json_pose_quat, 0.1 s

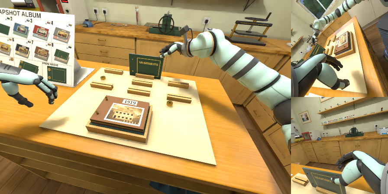R 751 -186 144, 32 75 -57, 92 -38 2, 28, tips 12 19 104, 20 59 105, 5 59 105. L 526 223 102, 0 0 -100, -26 97 0, 36, tips 13 -15 104, 20 -63 105, 6 -64 105. Base. Head -10 23. Camera 254 -16 336, 73 -16 -66, -17 -98 6
{"right": {"position": [0.751, -0.186, 0.144], "rotation": [0.250, -0.734, -0.498, -0.388], "gripper": 0.028, "thumb": [0.012, 0.019, 0.104], "index": [0.020, 0.059, 0.105], "middle": [0.005, 0.059, 0.105]}, "left": {"position": [0.526, 0.223, 0.102], "rotation": [0.002, -0.129, 0.992, -0.001], "gripper": 0.036, "thumb": [0.013, -0.015, 0.104], "index": [0.020, -0.063, 0.105], "middle": [0.006, -0.064, 0.105]}, "base": [0.000, 0.000, 0.000], "head": [-0.176, 0.403]}

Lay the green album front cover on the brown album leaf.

{"right": {"position": [0.752, -0.181, 0.126], "gripper": 0.020, "thumb": [0.012, 0.022, 0.104], "index": [0.020, 0.055, 0.105], "middle": [0.005, 0.055, 0.105]}, "left": {"position": [0.526, 0.223, 0.101], "index": [0.020, -0.064, 0.105], "middle": [0.006, -0.063, 0.105]}, "head": [-0.175, 0.403]}
